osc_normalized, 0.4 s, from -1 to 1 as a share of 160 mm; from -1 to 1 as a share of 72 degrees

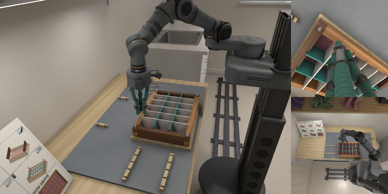R 498 370 124, -1 -1 -100, 99 -17 -1, 19. Base. Camera 205 1134 671, 29 -81 -50, -95 -31 -3

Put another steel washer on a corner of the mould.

[-0.025, 0.349, -0.041, 0.000, 0.000, 0.000, 0.72, 0.000, 0.000, 0.000]
